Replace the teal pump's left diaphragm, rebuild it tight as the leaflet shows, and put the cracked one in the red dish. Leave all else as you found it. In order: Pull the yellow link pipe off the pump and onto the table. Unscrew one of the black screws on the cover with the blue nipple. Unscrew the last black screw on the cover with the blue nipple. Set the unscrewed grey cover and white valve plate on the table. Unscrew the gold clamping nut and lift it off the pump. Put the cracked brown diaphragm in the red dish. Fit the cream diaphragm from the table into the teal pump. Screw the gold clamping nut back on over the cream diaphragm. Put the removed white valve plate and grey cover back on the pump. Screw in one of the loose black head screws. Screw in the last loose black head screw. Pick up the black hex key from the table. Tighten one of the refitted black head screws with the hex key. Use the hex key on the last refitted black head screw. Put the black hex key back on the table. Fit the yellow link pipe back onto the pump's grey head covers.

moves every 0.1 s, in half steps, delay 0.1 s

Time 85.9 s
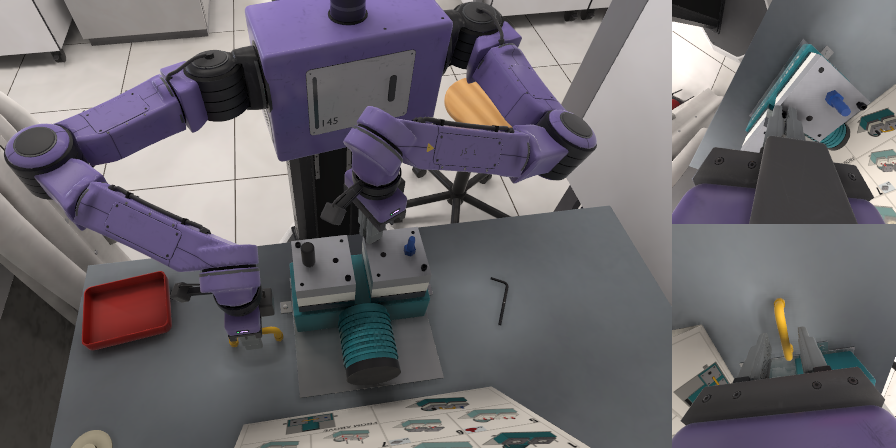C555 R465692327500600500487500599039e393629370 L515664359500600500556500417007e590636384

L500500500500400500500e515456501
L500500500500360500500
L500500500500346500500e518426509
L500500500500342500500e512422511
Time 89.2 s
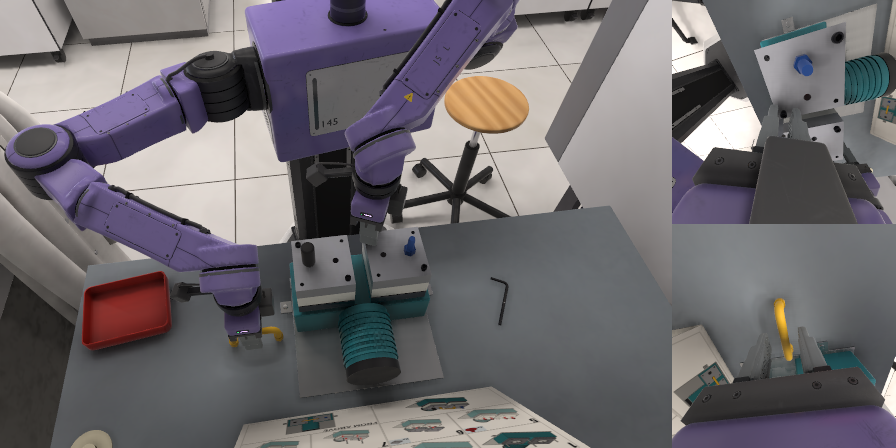C555 R465692327500600500487500599039e393630370 L515664359500600500466500406018e567570413

L501500498500654500500
L500500500500658500500e566556449
L500500500500658500500
L500500500500658500500e557564453
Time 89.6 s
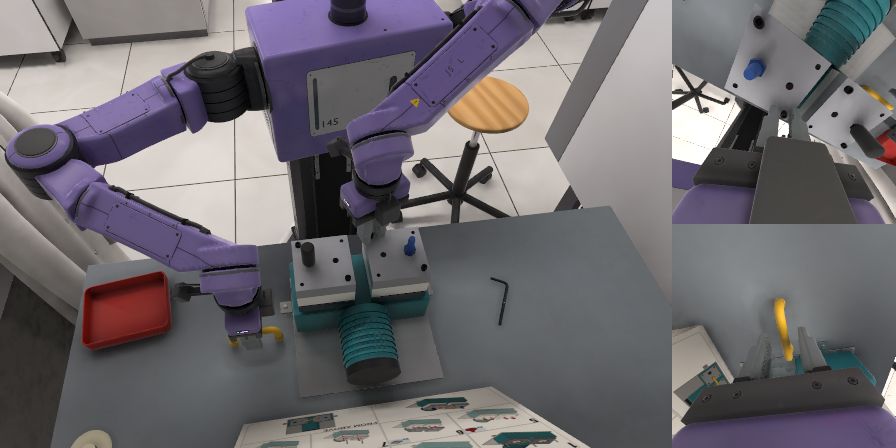C555 R465692327500600500487500599039e393630370 L515664359500600500408500461018e578577406

L501500498500658500500
L500500500500658500500e547570459
L500500500500658500500
L500502500500658500500e536574463
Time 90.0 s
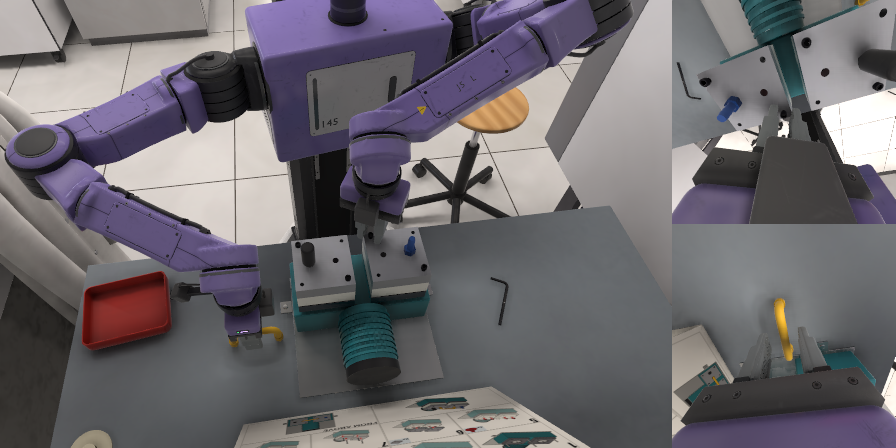C555 R465692327500600500487500599039e393630370 L515664359500600500412500547018e586588398

L500500500500658500500
L501502498500660500500e527578467
L501500498500660500500
L500500500500658500500e517578473
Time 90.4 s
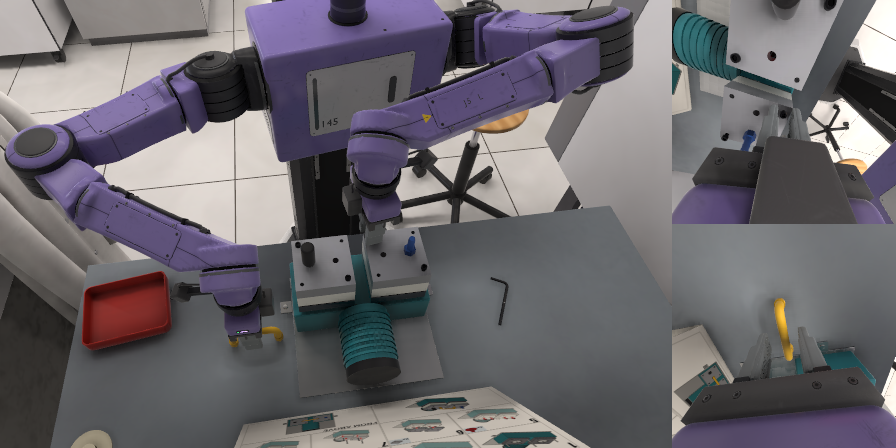C555 R465692327500600500487500599039e393630370 L515664359500600500482500598018e592599393

L500500500500658500500
L500500500500658500500e510578478
L502502501500658500500
L500502500500658500500e500578482
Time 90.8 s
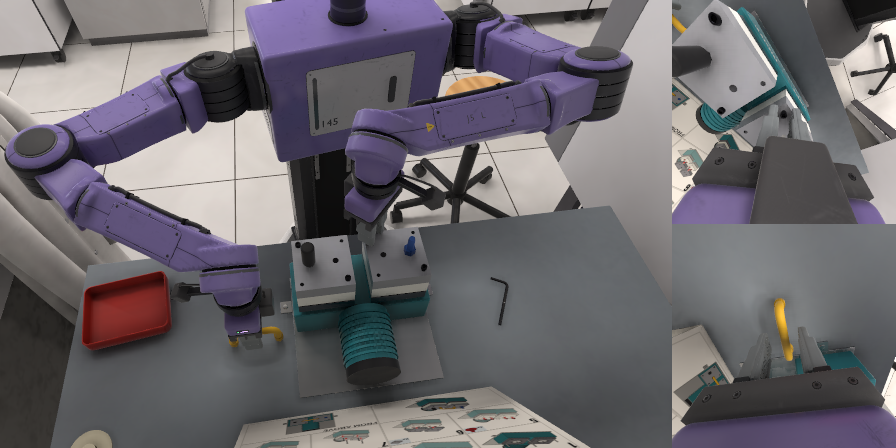C555 R465692327500600500487500599039e393630370 L515664359500600500566500576018e594611388

L500502500499660502500
L499500502500660500500e491578486
L499500502500660500500
L500500500500658500500e482578491
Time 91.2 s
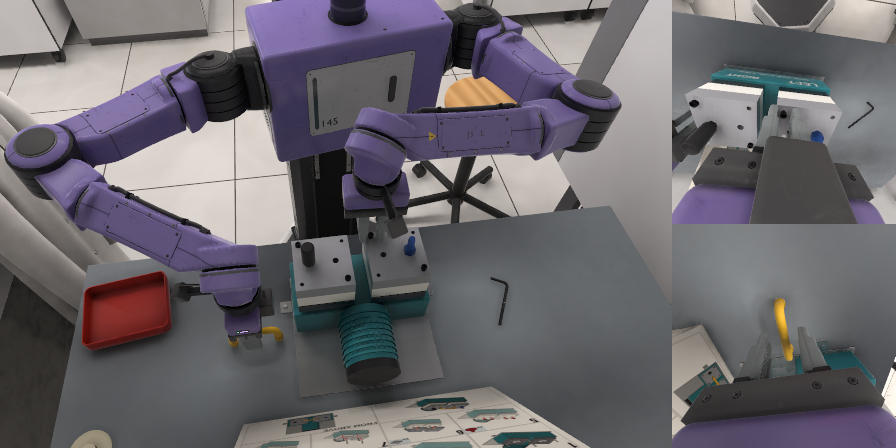C555 R465692327500600500487500599039e393629370 L515664359500600500600500496018e594624386

L500500500500650500500
L500500500500608500500
L500500500500560500481
hold
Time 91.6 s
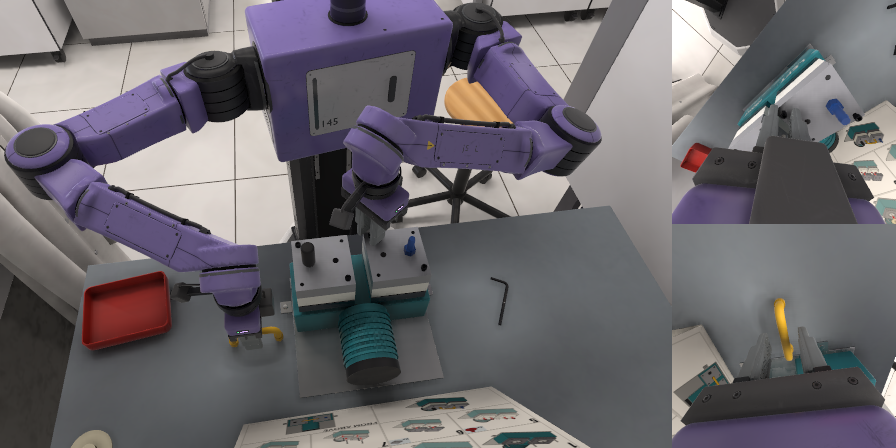C555 R465692327500600500487500599039e393629370 L515664359500600500564500423018e591635384

hold
hold
L500500500500500500500
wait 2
L500500500500452500500
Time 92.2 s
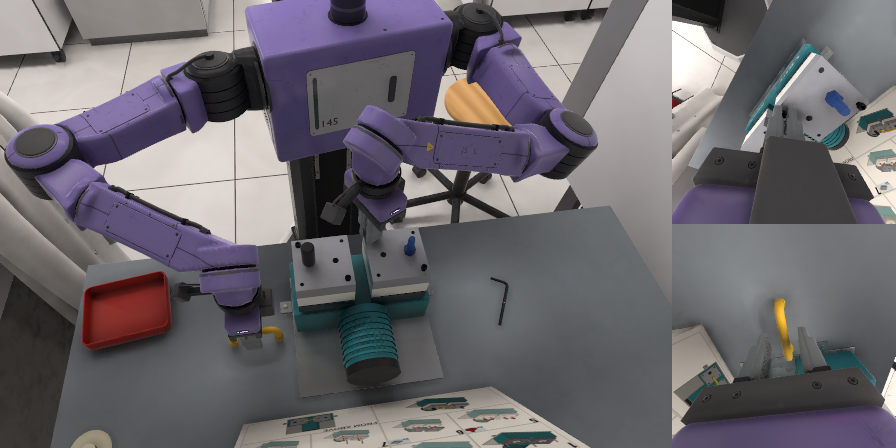C555 R465692327500600500487500599039e393629370 L515664359500600500556500417007e591636384

L500500500500406500500e512460504
L500500500500368500500
L500500500500354500500e514436508
L500500500500350500500
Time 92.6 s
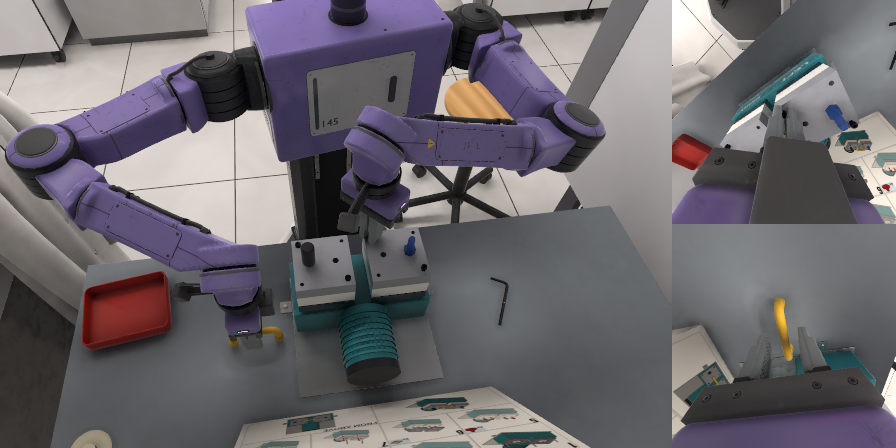C555 R465692327500600500487500599039e393630370 L515664359500600500584500446007e592631385

L500500500500348500500e510430512
L500500500500348500500
L500500500501348498500e503430515
L500500500501348498500
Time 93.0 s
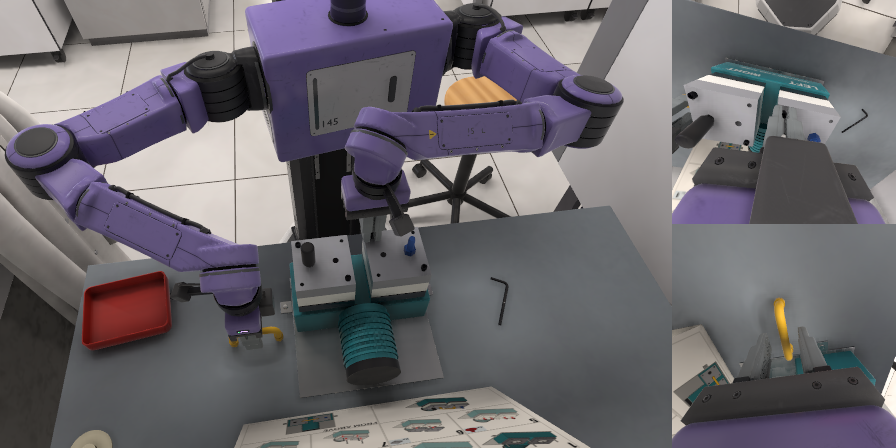C555 R465692327500600500487500599039e393630370 L515664359500600500596500527007e594619387

L500500500500348500500e494428520
L500500500500348500500e493430521
L500500500500350500500
L500500500500350500500e484432526
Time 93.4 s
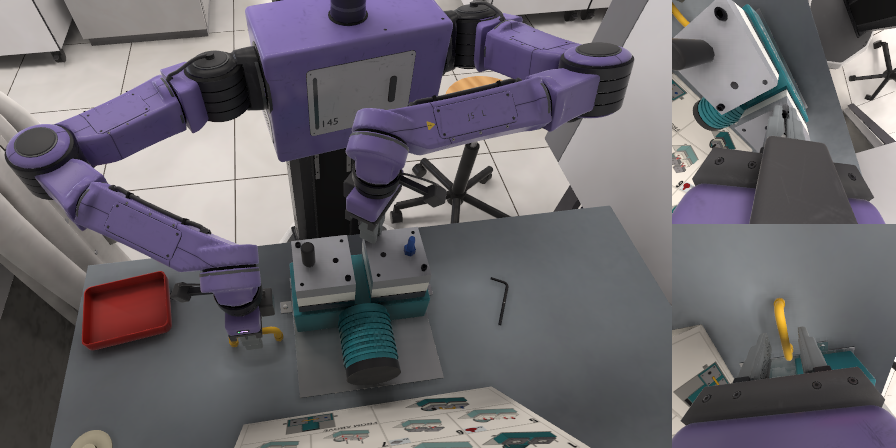C555 R465692327500600500487500599039e393629370 L515664359500600500542500591007e594607390

L500500500500350500500
L500500500500348500500e478434529
L500500500500348500500
L500500500500348500500e469434533
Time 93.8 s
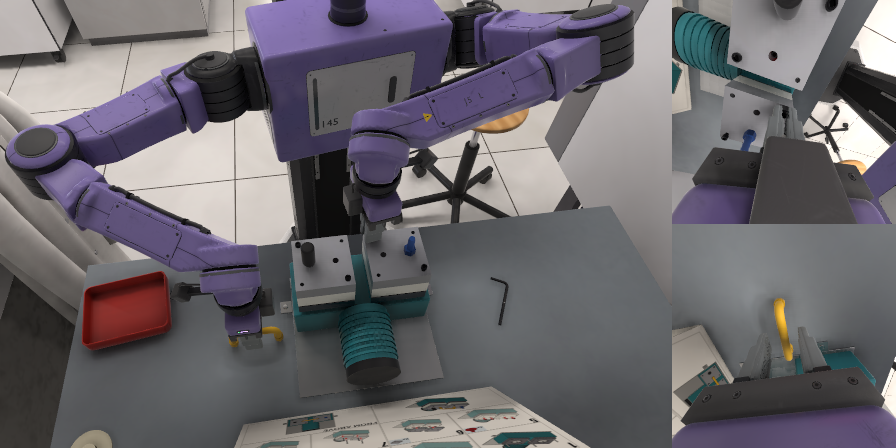C555 R465692327500600500487500599039e393630370 L515664359500600500460500592007e591596394

L500500500500350500500
L500500500500350500500e460438537
L500500500500348500500
L500498500500348500500e451442542
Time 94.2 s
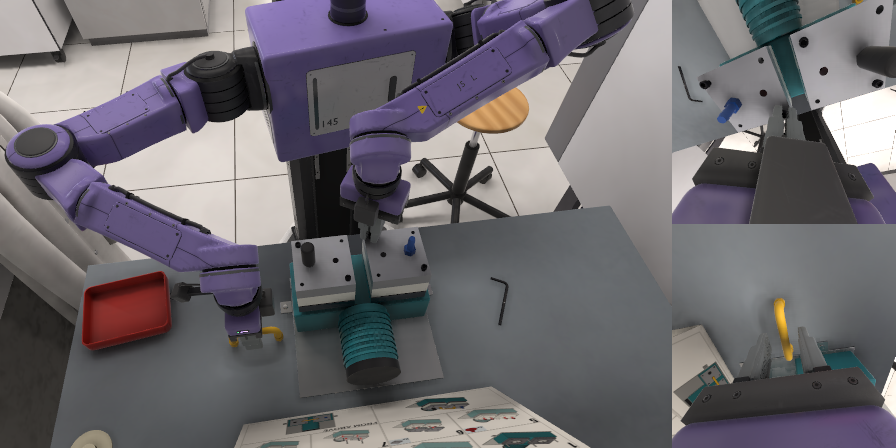C555 R465692327500600500487500599039e393630370 L515664359500600500405500530007e585585400

L500498500500348500500
L502498501500348500500e441450546
L502496501500348500500
L500496500500350500500e433458548
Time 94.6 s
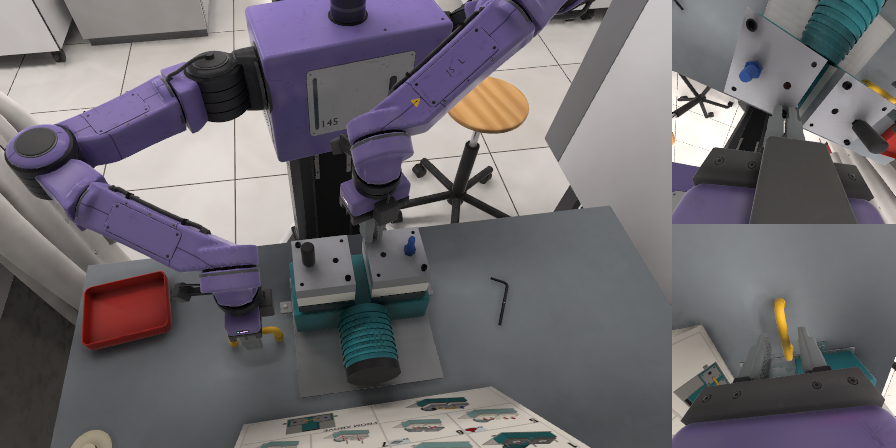C555 R465692327500600500487500599039e393629370 L515664359500600500415500447007e576576407

L500496500500358500500
L500496500498396499500
hold
L500498500500478500500
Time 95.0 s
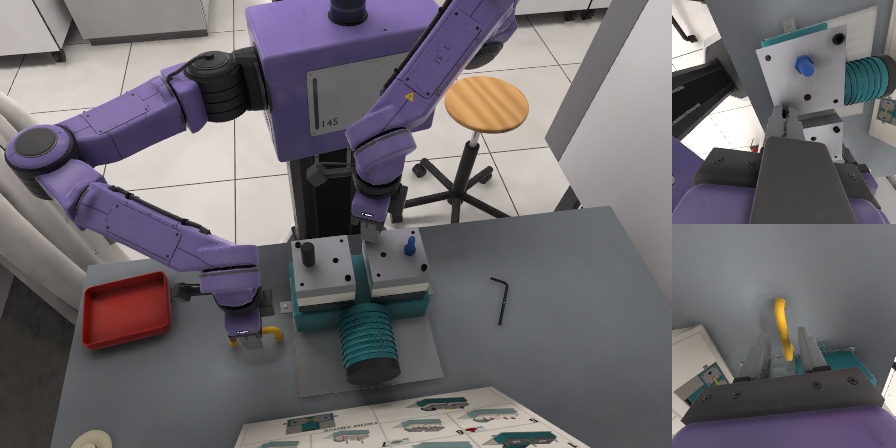C555 R465692327500600500487500599039e393629370 L515663359500600500478500403007e565570414

hold
hold
hold
hold
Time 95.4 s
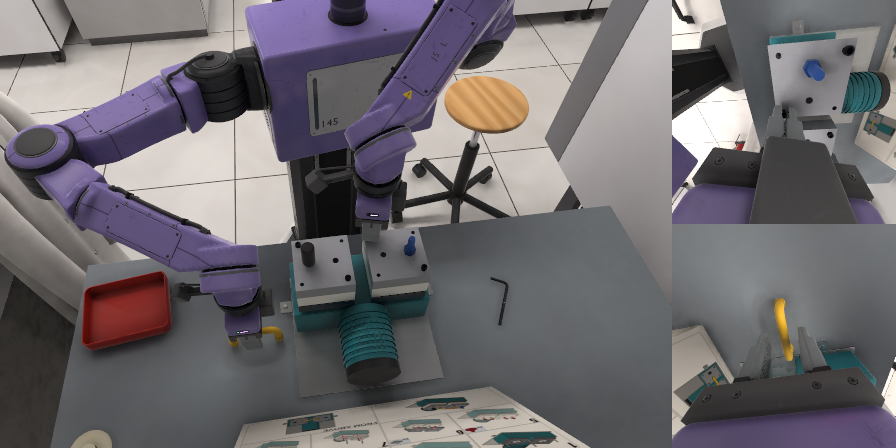C555 R465692327500600500487500599039e393629370 L515663359500600500487500401007e564569415

L502502501
L502502501500500500511
hold
L500502500
hold
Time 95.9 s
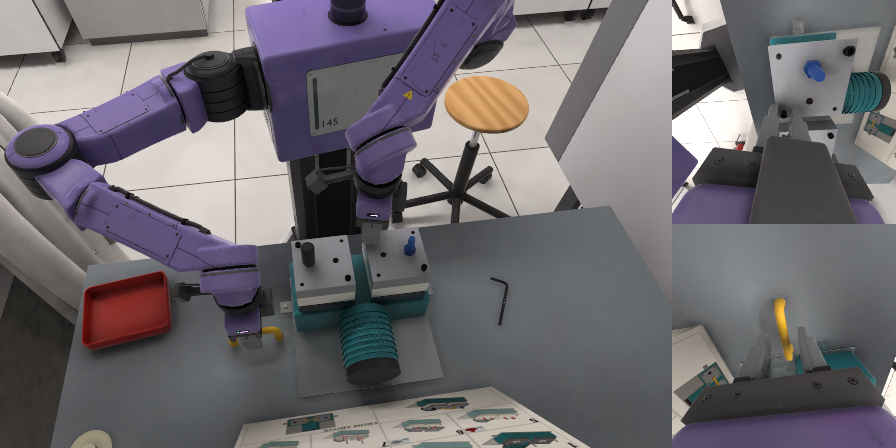C555 R465692327500600500487500599039e393629370 L515664359500600500487500401018e564569415

L500500500
L501490498500506500500
R500498500 L503478495500516500481
R502486501 L508468486504546500500e535514480
R505470503500500500461 L513462475508576502500e553528460
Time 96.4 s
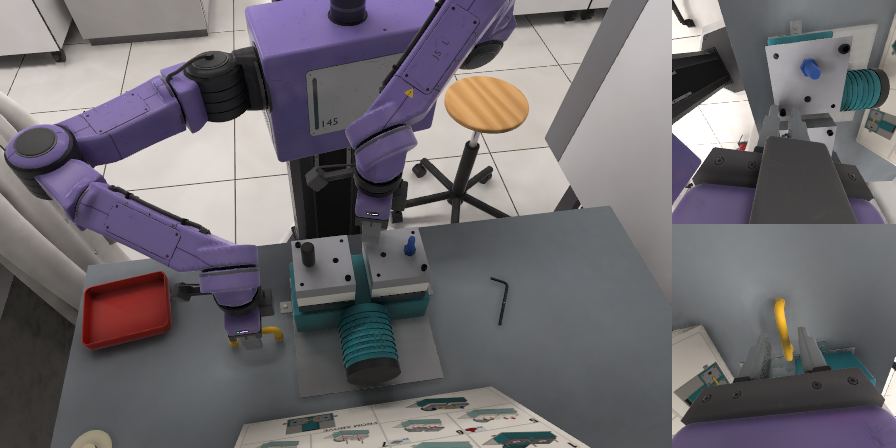C555 R465692327500600500487500599039e393629370 L516662359500600500482500402001e565569415

R517442507498500499500 L517462464511606506500e565544442
R530416512496500500500 L521464457513626509500e564556435
R541392517494500499500 L524468456514636512500e558566434
R547380523494500499500 L525470454513640514500e550570436
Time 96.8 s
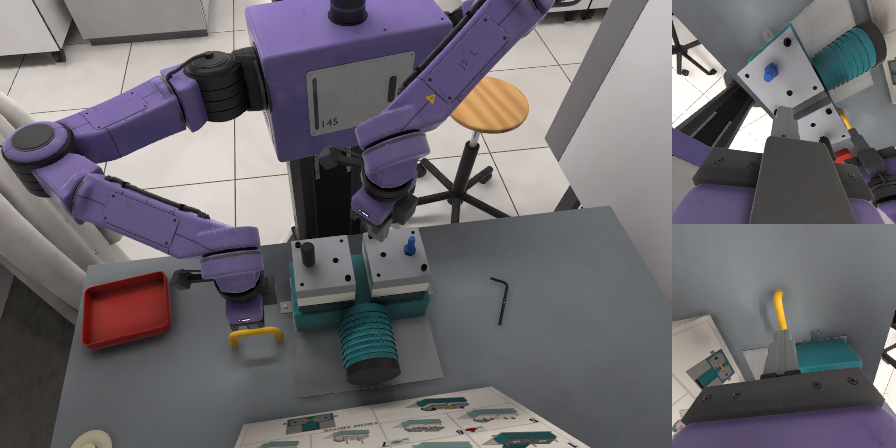C555 R468682329500600498487502599000e393627369 L518655353499600507430504428000e574574408

R553374524494500499500 L525476454511642517500e540574438
R557372524493500501500 L523486453512642520500e529578441
R562376524493500501500 L523506453512642524500e522586442
R568386525493500501500 L523522453513640527500e514592444
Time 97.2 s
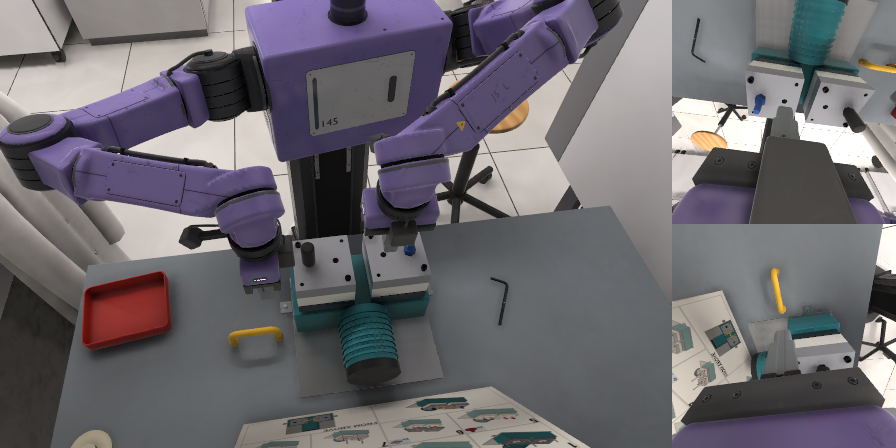C555 R476662332501600494487506599000e397620366 L522652346498599516400498500000e581586398

R582410533491500500500 L523534453511640531500e508596447
R595440542488500498500 L523538453510638532500e500596453
R607472555486498497500 L522540455508636536500e493594458
R612498567486498497500 L522540459508626536500e486588463
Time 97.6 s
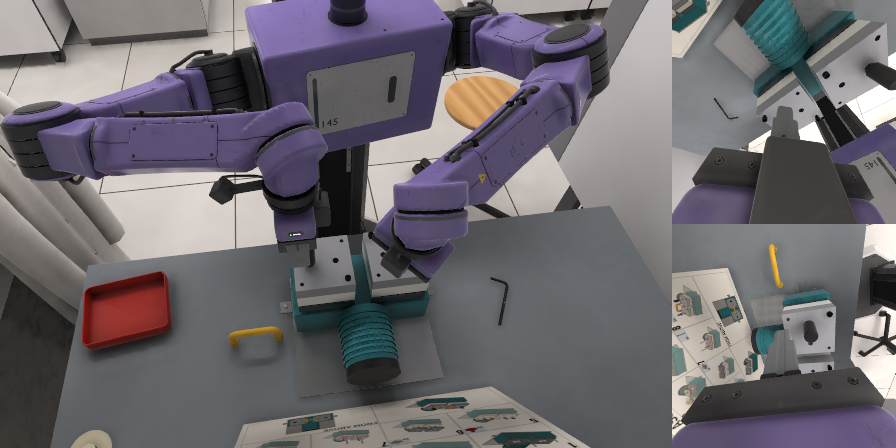C555 R490648338501599488487512598000e407610361 L525657338496597524431480570000e583602389

R611520577486500497500 L517536468506602531500
R607534584486500497500 L512528477504572522500
R599542591486500497500 L507516488502540513500
R589548597484500496500e602468480 L503508495
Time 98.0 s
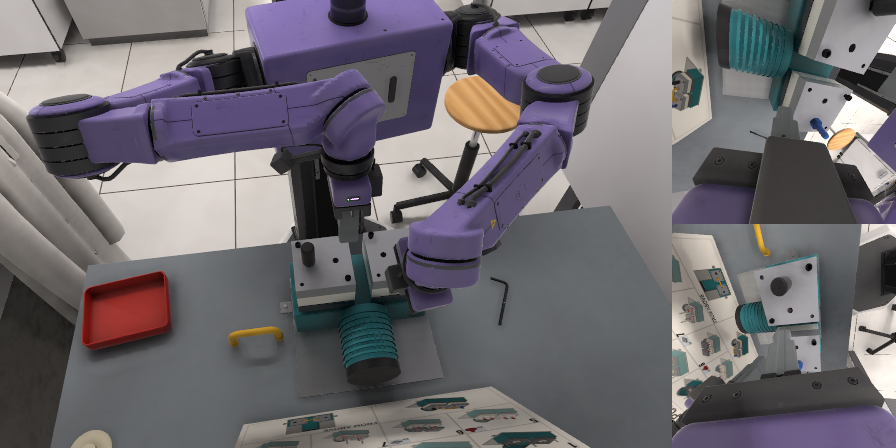C555 R507651350502598480487520597000e421602355 L528662333496595531482469593000e581614384

R579552599484498496500 L498502499499506502500
R568556593487498495500
R551550575490498497500
R535540553495500497500 L500500500
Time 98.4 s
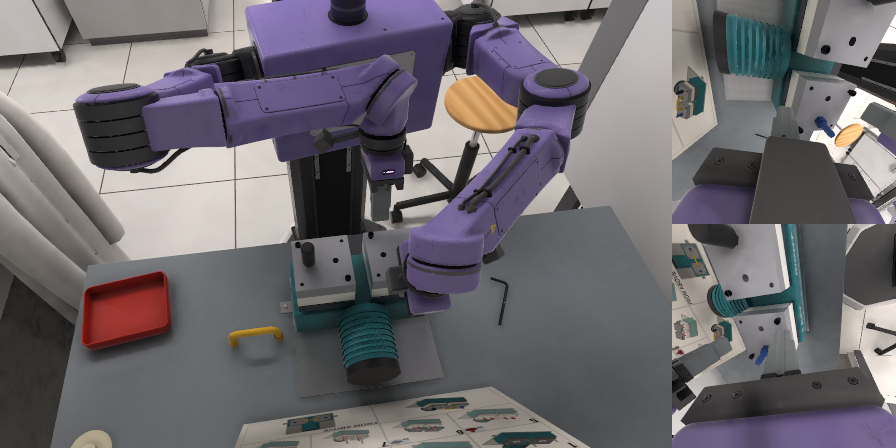C555 R520659365503596471487529595000e438597353 L528663332496595531487469594000e580615383

R518524530496500498500
hold
hold
hold
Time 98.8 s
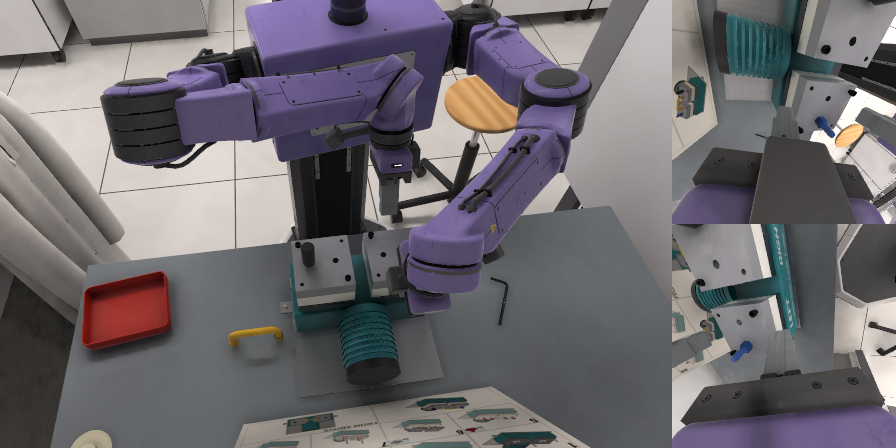C555 R523663370504595469487531594000e446595353 L528663332496595531487469594000e580615383

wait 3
R500508496 L500506504
R501516489e498518490 L500516509
R501532485e501528485 L499532515
R503544481e501536480 L497544519
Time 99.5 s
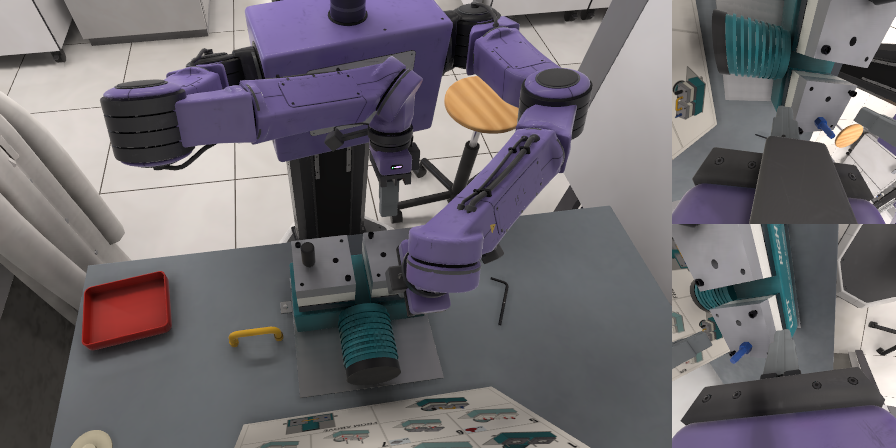C555 R523664370504595469487531594000e446596353 L528664333496595530487469594000e581616383

R502554483 L498554517
R502558488 L498556512
R501550489 L499552511
R500542487 L498542512
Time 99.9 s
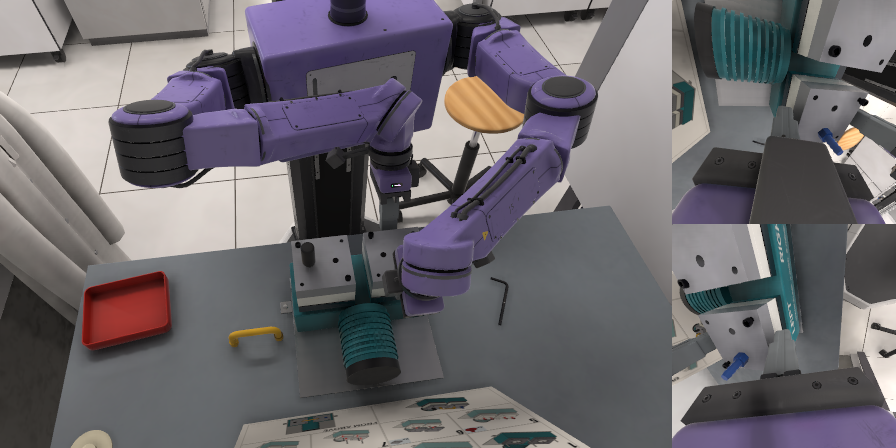C555 R524672367504595469487531594000e447601350 L528672336496595531487469594000e584619383

R502526483 L498528517
R501514480 L496514520e518510505
R503504481 L497504519e514508503
R502504479 L496504520
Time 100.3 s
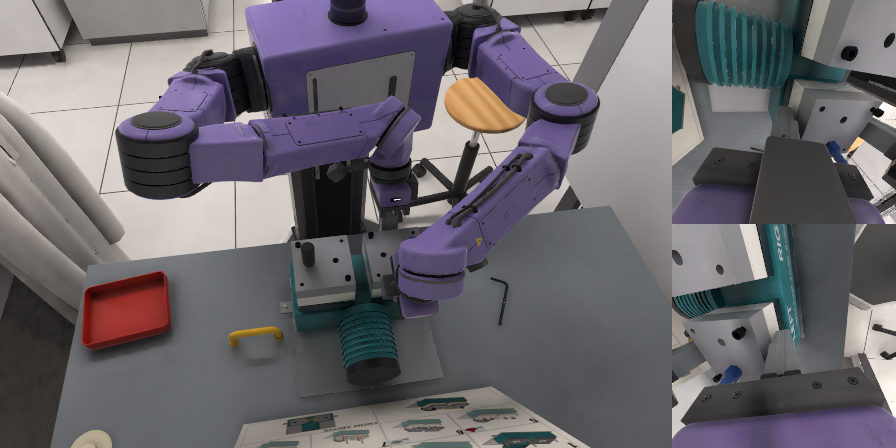C555 R524677365504595470487530594000e448604348 L528677337496595530487470594000e586622383

L496504520
hold
hold
hold
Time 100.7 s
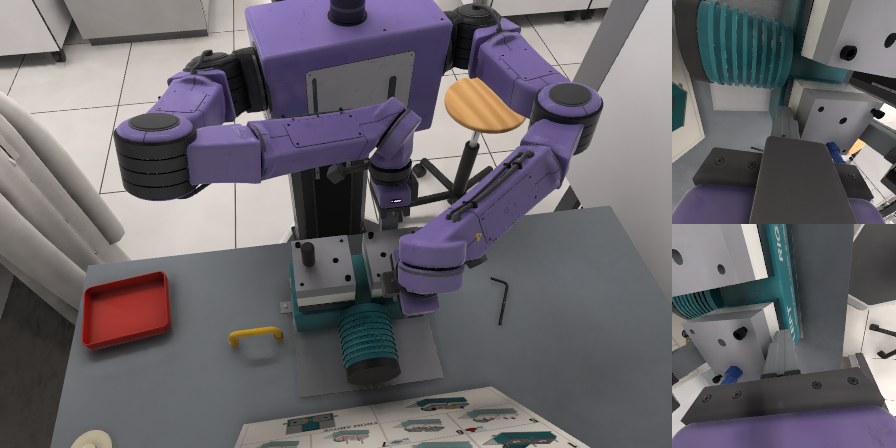C555 R524677365504596472486529595000e447605348 L528677337496596527486472595000e587622384

R502500479 L496500520
R502494479 L496496520
R502482479 L496482520
R502466479e489490503 L496466520
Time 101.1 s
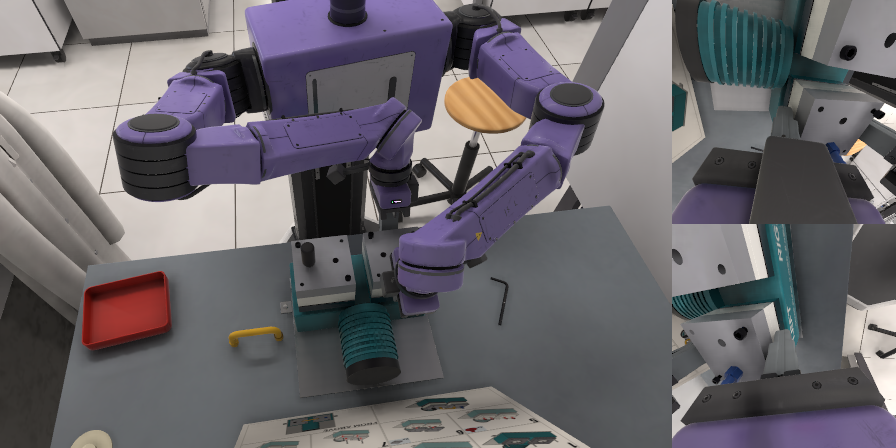C555 R524677365504596473486528595000e447605348 L528677337496596527486472595000e588622384

R502444479 L496446520
R502430479 L496434520
R504424480490500497500 L498430521
R506426480490498497500e487468516 L501430523509500500500e497464510
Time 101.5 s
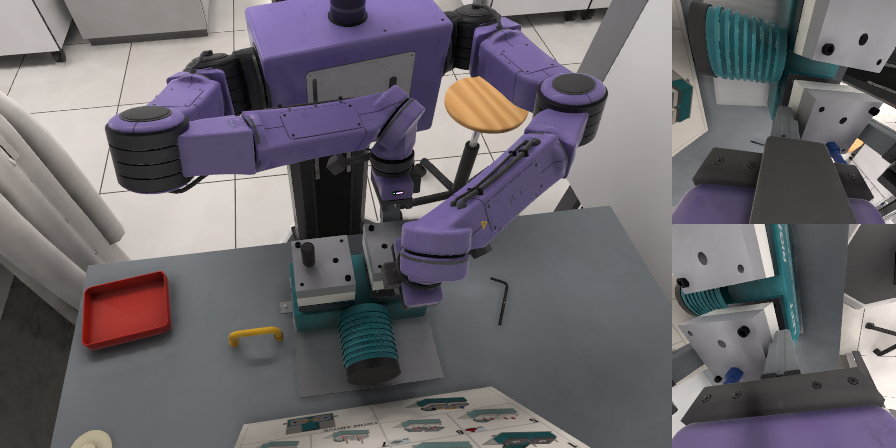C555 R524670365503596474486526595000e446602349 L528669337496596527486472595000e587618384

R517436484490490497500e494480511 L519442528509492500500
R529448488490480497500e507492504 L536456535508482502500
R546466495488468496500e520504497 L559474543507470504500
R557478499488460496500e530516491 L576486550507460504500
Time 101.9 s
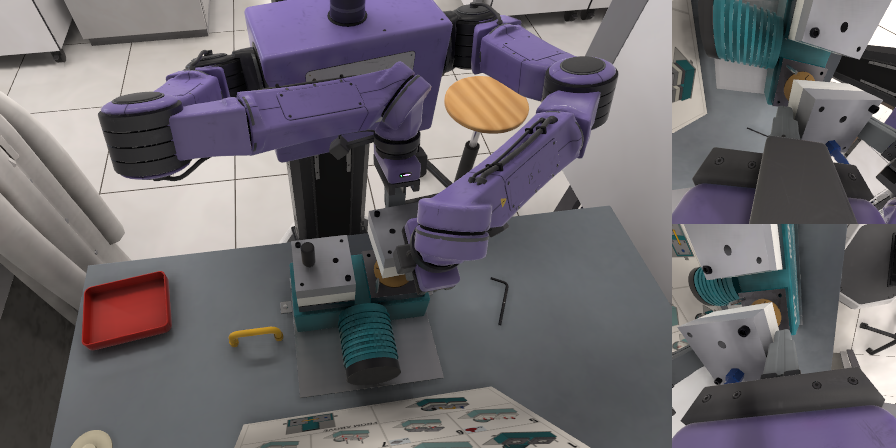C555 R526661366505597474479526594000e445598351 L533660339495596527479472594000e589612387

R564488503489454494500 L586494555506454506500
R569490503491450495500 L589498559506452506500
R569490503492450494500 L588498561508450506500
R572490502492450494500e541536488 L585496561508450506500e594500580
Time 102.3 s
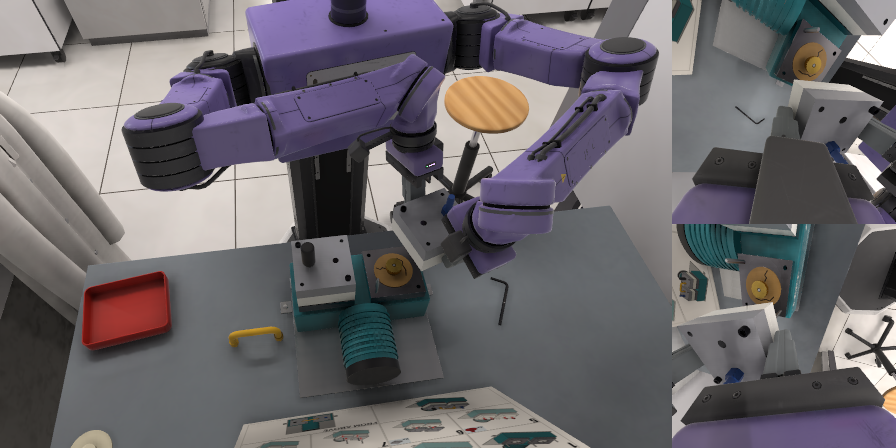C555 R535660370512596476455526585000e451602350 L548659345488596524456473586000e606610395

R572490500492450494500e542540489 L583496560508450506500e587504583
R575490499493450492500e544542490 L582496562506452506500e580508588
R577490500493450492500e545544492 L581498561506452506500e575508592
R577490500493450492500e545544492 L578500562505450507500e568512598
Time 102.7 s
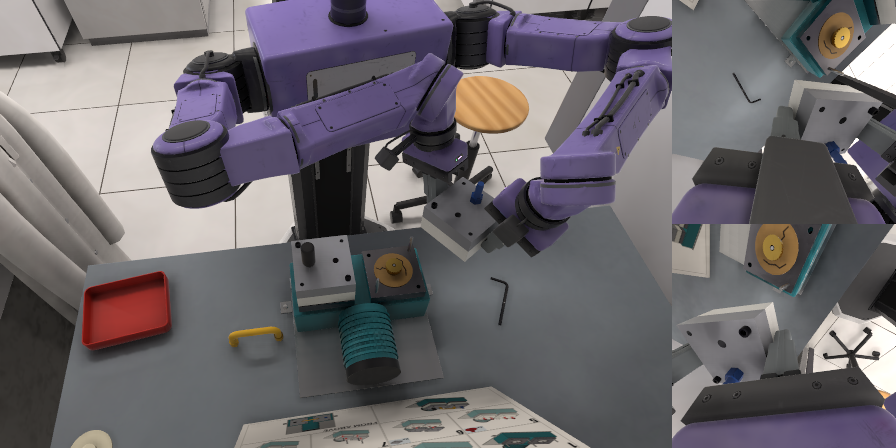C555 R545660372518596481433526569000e458607348 L565659352481596519433473570000e620610409

R580496500493452492500e548548496 L573504562505450507500e561516598
R580504500494452490500 L570510560505452507500e553524596
R578516499494456490500 L565522557505456507500
R576526498496456491500 L557534555504458509500
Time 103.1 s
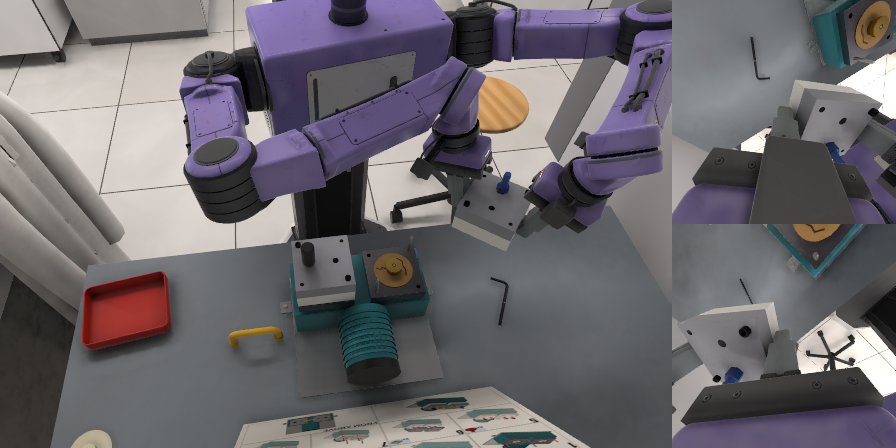C555 R556661375523596487417527548000e466614347 L580660360477596513417473549000e631613425

R573534498496458491500 L551542552504458509500
R575540499497460489500e546570507 L550544551504458509500
R574544501497462489500 L544548549504460509500
R570550501498464490500 L537556545502464510500
